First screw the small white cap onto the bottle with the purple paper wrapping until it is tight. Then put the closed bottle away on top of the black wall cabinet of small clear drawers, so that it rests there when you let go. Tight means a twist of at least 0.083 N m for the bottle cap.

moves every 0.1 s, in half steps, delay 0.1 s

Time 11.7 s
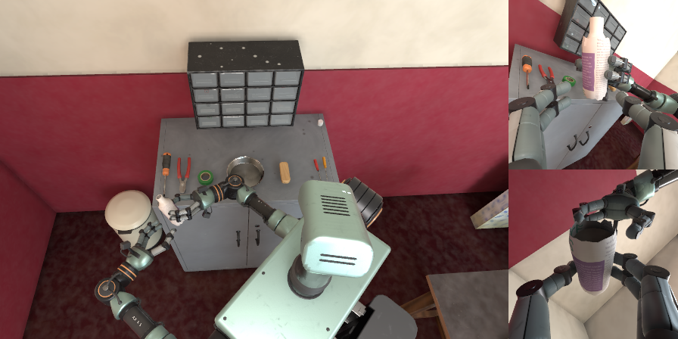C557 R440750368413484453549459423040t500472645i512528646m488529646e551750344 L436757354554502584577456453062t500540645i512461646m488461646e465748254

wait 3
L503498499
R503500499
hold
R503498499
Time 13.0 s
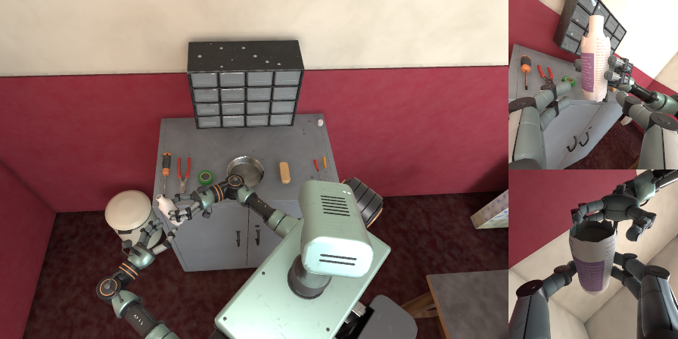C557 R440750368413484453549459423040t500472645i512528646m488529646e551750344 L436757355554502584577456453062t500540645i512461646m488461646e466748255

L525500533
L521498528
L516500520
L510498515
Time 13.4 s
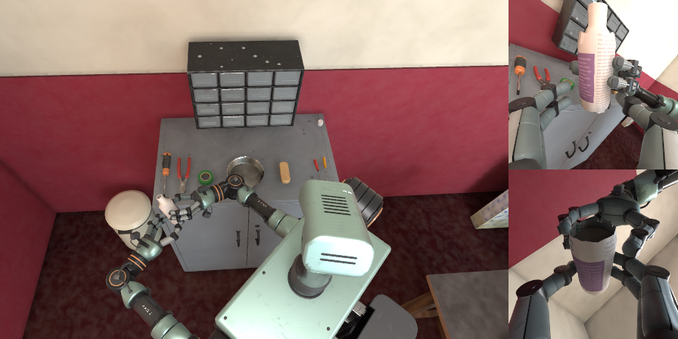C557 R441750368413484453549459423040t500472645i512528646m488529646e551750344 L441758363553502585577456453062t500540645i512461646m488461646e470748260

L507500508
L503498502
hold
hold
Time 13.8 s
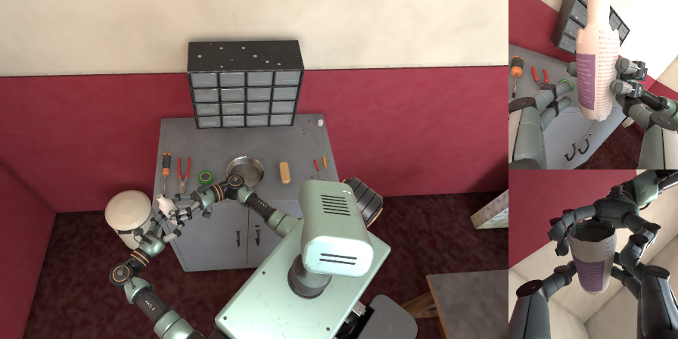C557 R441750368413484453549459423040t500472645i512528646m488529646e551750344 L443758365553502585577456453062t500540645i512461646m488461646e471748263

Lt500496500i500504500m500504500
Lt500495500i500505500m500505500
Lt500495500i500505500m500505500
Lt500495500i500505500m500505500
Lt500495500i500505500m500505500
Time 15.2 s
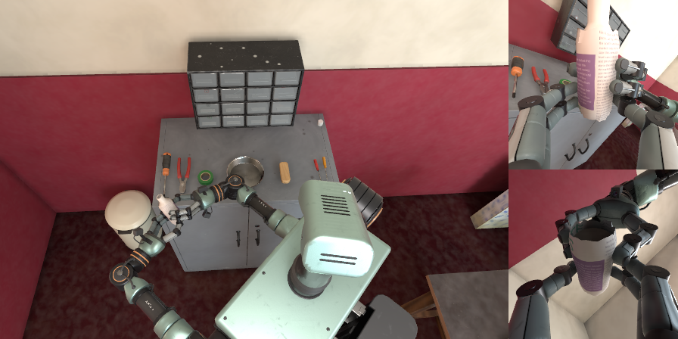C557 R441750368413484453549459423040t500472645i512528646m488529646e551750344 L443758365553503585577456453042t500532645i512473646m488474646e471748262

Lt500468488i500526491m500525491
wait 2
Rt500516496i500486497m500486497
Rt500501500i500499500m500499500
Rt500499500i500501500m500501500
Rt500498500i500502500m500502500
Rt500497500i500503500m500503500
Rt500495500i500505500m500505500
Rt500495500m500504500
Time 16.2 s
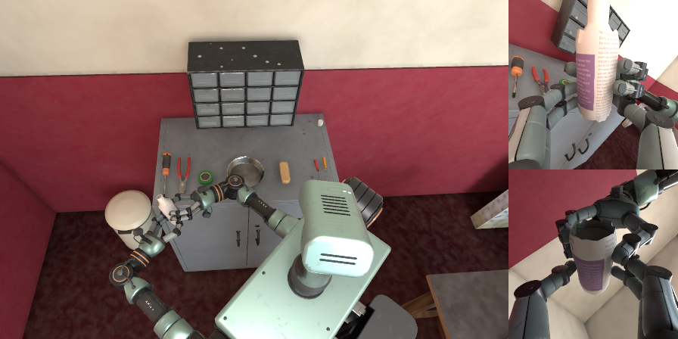C557 R441750368413484453549459423047t500468645i512532647m488533647e551750344 L443758365553503585577456453041t500532645i512474646m488474646e471748262

Rt500497500m500502500
Ri500501500
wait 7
R508496502
R517494510
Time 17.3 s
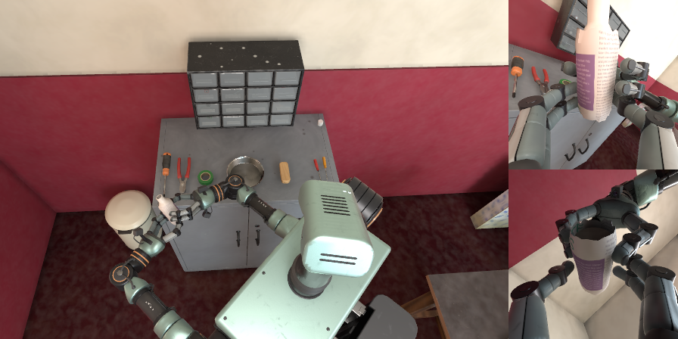C557 R441750368413484453549459423054t500464645i512535647m488535647e551750344 L443758365553503585577456453041t500532645i512474646m488474646e471748262

R533492523
R548488536501498498500
R567496549506496490500
R585512557513494477500
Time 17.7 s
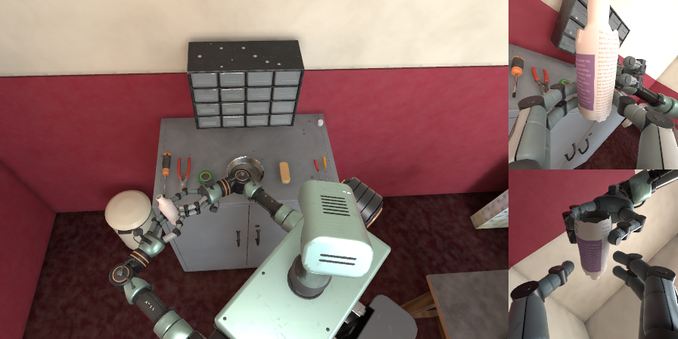C557 R448748374414485452549459423054t500464645i512535647m488535647e556750347 L443758365553502585577456453041t500532645i512474646m488474646e471748262

R597528564518492464500
R605536566521490454500
R608538565522490448500
R610532566524492445500
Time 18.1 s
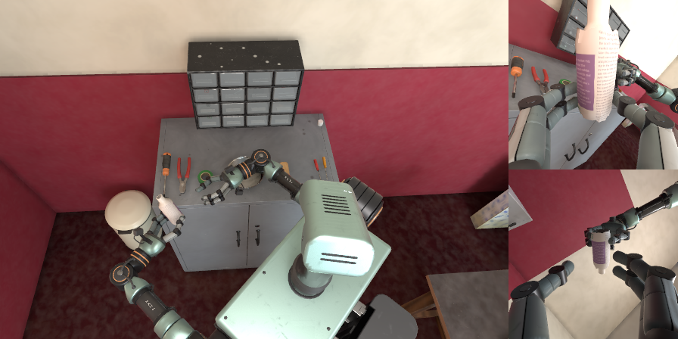C557 R468755387416515447543456421054t500464645i512535647m488535647e573746362 L443758365553503585577456453041t500532645i512474646m488474646e471748262

R611524569525496443500 L501500498501500503500
R611518571523500442500 L501500498499502506500
R611512571523504442500 L500502500496506511500
R611506571523508442500 L499502502496508516500
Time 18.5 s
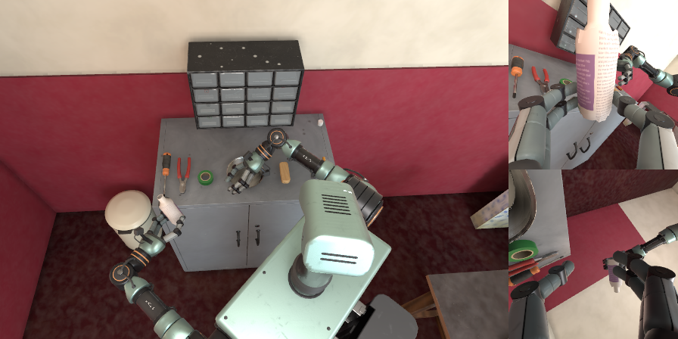C557 R488761400429550450529456415054t500464645i512535647m488535647e590734377 L443758365553504585578458453041t500532645i512474646m488474646e471748263

R609500572522512444500 L496504503493510521500
R609496575522518444500 L492506502489514528500
R605496575521524445500 L487508502486516533500
R606496577521530445500 L481510501485518540500
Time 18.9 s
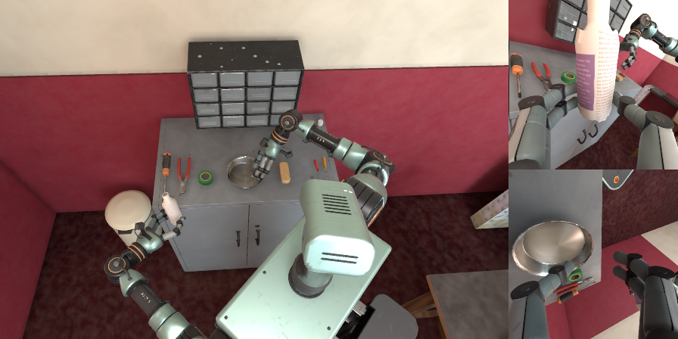C557 R514762418456584468501465406054t500464645i512535647m488535647e603717388 L442760366559519579580468448041t500532645i512474646m488474646e467746266

R606498580521536450500 L474510497481520542500
R604502581521542454500 L465508492477520545500
R603512578522548460500 L458504488477518542500
R603522578521554466500 L455500486475516541500
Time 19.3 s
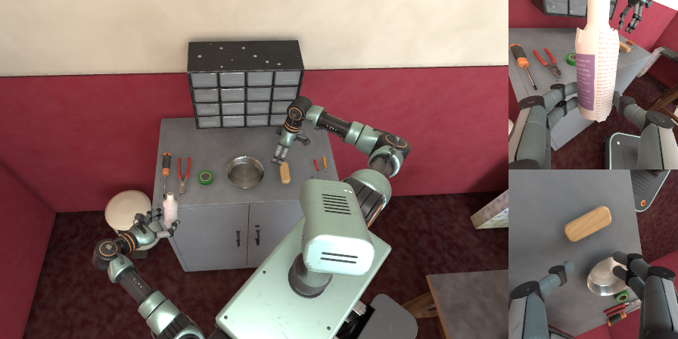C557 R533763434479597487470481406054t500464645i512535647m488535647e610702393 L437763366559543568579482442041t500532645i512474646m488474646e461742272

R604530576521558471500 L454496484475514536500
R604536572520560477500 L457492483477512533500
R604536572521560482500 L459490484480510528500
R604530576524560486500 L465488485483508522500
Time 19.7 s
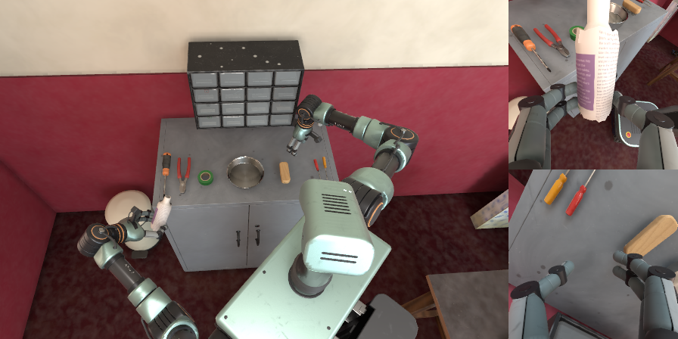C557 R557770452501600507430506429054t500464645i512535647m488535647e613694394 L427763362550570551576493435041t500532645i512474646m488474646e455737279

R599520585526560490500 L474488485487506516500
R593508591527560497500 L482490488491504511500
R582500599529562505500 L487494490494502506500
R569492603529564514500 L494496494498500503500
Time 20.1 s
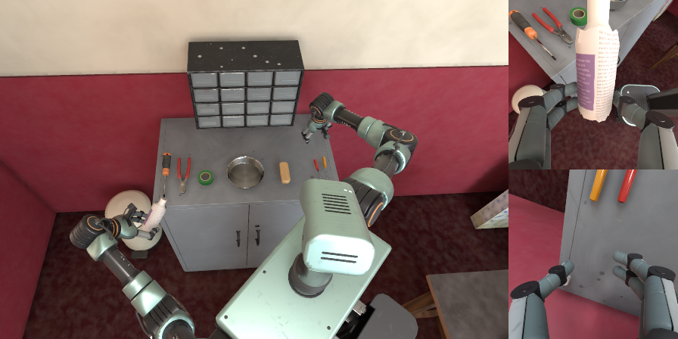C557 R575774469511597520410518461054t500464645i512535647m488535647e613696394 L422762360544578543574495433041t500532645i512474646m488474646e452734282

R545492596525560521500
R524494584520554525500 L501498498
R505500560513542521500
R494504536509530517500
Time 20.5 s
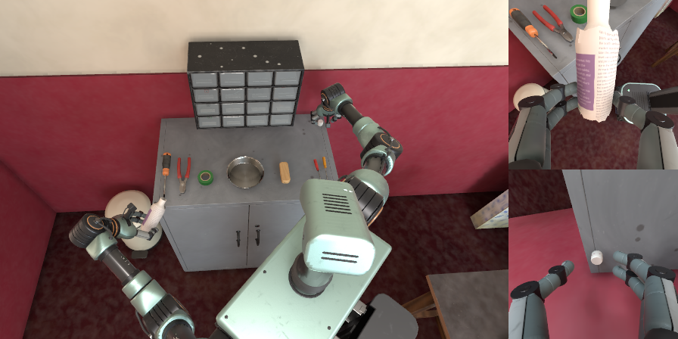C557 R586774489510595531400509505054t500464645i512535647m488535647e605704396 L421761360543580543574496433041t500532645i512474646m488474646e452734282

R490502517505518512500
R494498506
hold
hold
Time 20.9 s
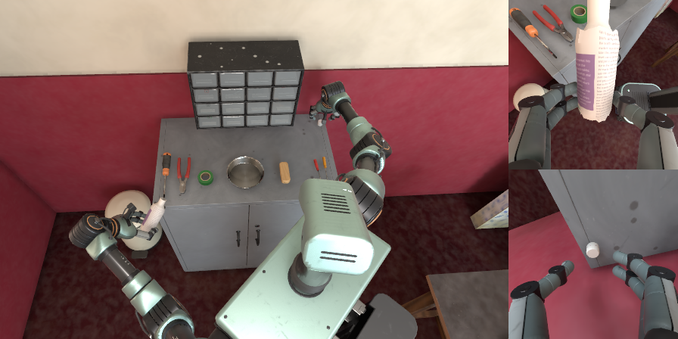C557 R585775495506594533402500520054t500464645i512535647m488535647e598707398 L421761360543579543574496433041t500532645i512474646m488474646e452734282

hold
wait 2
R498494495 L499498497
Lt500469489m500526490
L500498496
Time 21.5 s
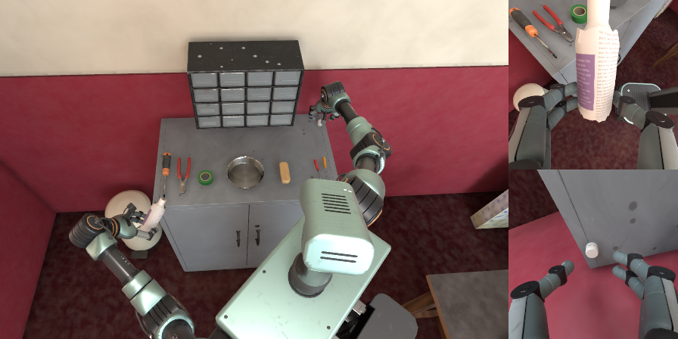C557 R585774495506594533402500520054t500464645i512535647m488535647e598707398 L421762360543579543574496433041t500532645i512474646m488474646e452734282

L500498496
hold
R502498497t500504500i500496500m500496500
R503506499t500505500i500495500m500495500
R504516500t500505500i500495500m500495500
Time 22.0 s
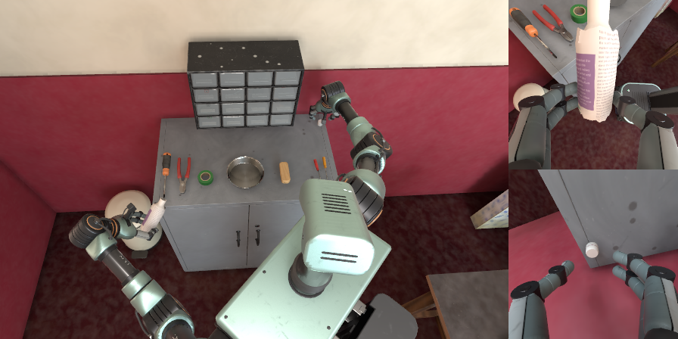C557 R585774495506594533402500519052t500465645i512534647m488535647e598707398 L421762360543579543574496433041t500532645i512474646m488475646e452734282

R505530503t500505500i500495500m500495500
R509540505501500498500t500504500i500495500m500495500
R505540507t500508499i500494499m500494499
R505530507t500502500i500498500m500498500
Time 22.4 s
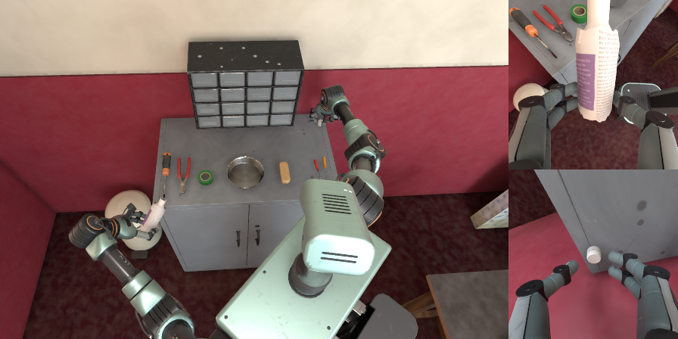C557 R586781496506594533402500520040t500471645i512528647m488528647e593710399 L421762360543579543574496433041t500532645i512474646m488475646e452734282

R504520505m500499500
R502514501
R501506498
Rt500499500
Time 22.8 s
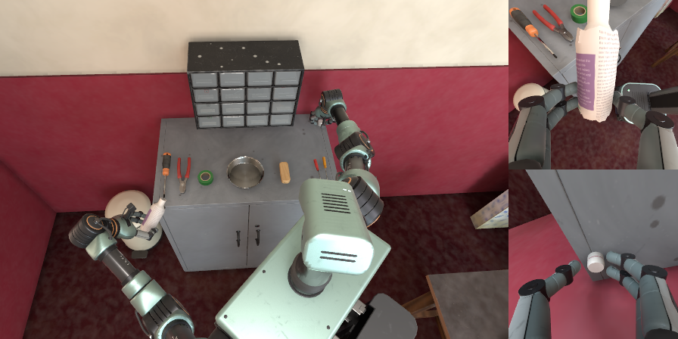C557 R587786498507594533402500519035t500474645i512526647m488526647e586710401 L421762360543579543574496433041t500532645i512474646m488475646e452734282

hold
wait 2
Rt500504500i500496500m500496500
Rt500505500i500495500m500495500
R500496496i500495500m500495500
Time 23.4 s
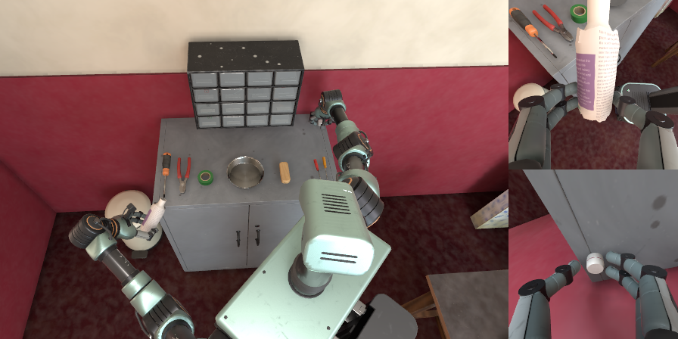C557 R587787498506594533402500519033t500475645i512525647m488524647e586710401 L421762360543579543574496433041t500532645i512474646m488475646e452734282

Rt500505500i500495500m500495500
Rt500503499i500498499m500498499
Rt500512496i500490497m500491497
Rt500521491i500483494m500484494
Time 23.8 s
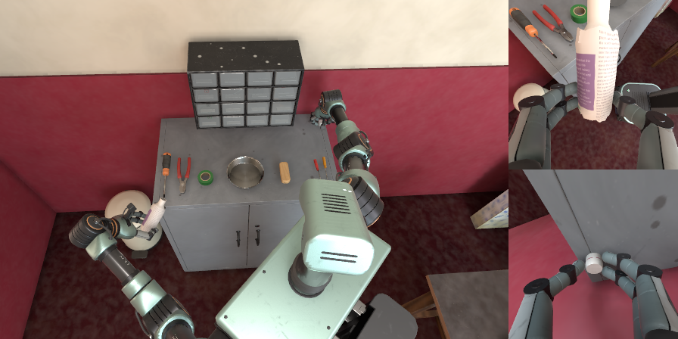C557 R587787498507594533402500520022t500480645i512520646m488519646e586710401 L421762360543579543574496433041t500532645i512474646m488475646e452734282

Rt500514495i500489497m500488497
Rt500510497i500493498m500489497
Rt500508497i500495498m500490497
Rt500507498i500496499m500491498
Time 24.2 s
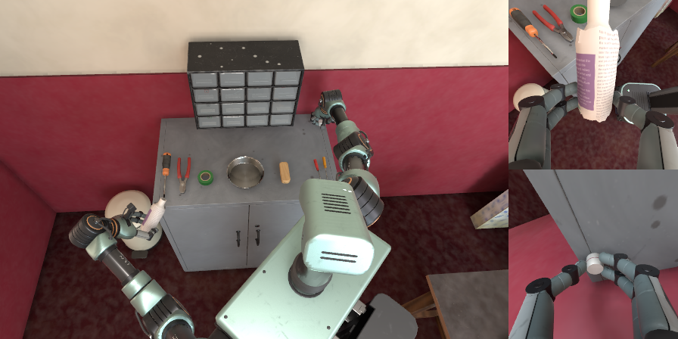C557 R587787498507594533402500520017t500483644i512516645m488518646e586710401 L421762360543579543574496433041t500532645i512474646m488475646e452734282

Rt500505498i500497499m500494498
Rt500504498i500498499
Rt500503499i500499500m500496499
R500496491t500503499i500500501
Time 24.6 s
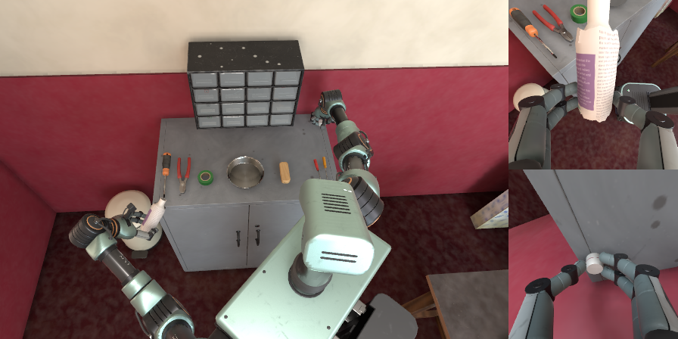C557 R587787498507594533402500520018t500482644i512516645m488518646e586710401 L421762360543579543574496433041t500532645i512474646m488475646e452734282

R497496485497500501500i500499500
R498496476493500501500t500504499
R495496468489500503500i500497499m500495498
R494498458485500503500i500498499
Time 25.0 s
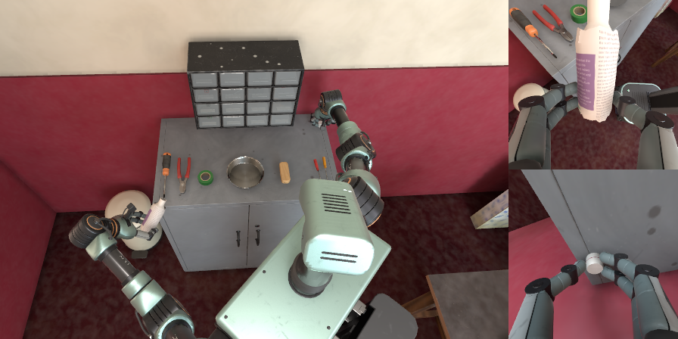C557 R586787495506595530402500520018t500482645i512517646m488518646e588711400 L421762360543579543574496433041t500532645i512474646m488475646e452734282

R491498454479500504500
R491498454475500504500i500499500m500496499
R491500454474500506500
R492500457476500507500
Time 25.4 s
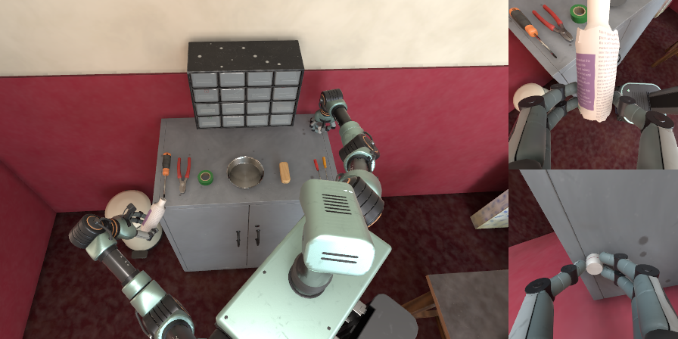C557 R585787487504599516402501519018t500482645i512516646m488518646e590711399 L421762360543579543574496433041t500532645i512474646m488475646e452734282

R494500462476500505500t500505499i500498499m500495499
R495500472482500504500
R496500479487500502500
R501500489t500503499m500496500
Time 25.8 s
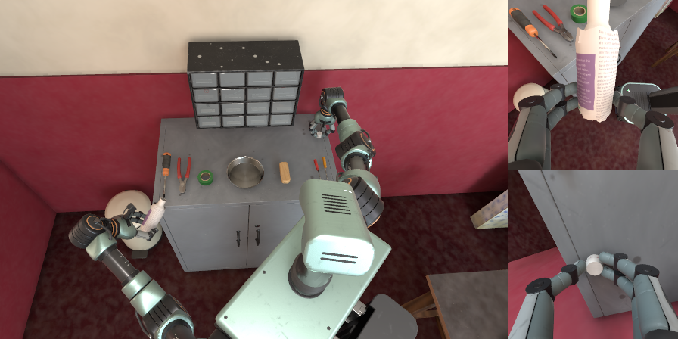C557 R583787480500600502402500519018t500482645i512516646m488518646e587710401 L421762360543579543574496433041t500532645i512474646m488475646e452734282

R501500498i500499500m500497500
R502500501t500502499i500500501
Rt500501499i500501500m500498499
Rt500501500
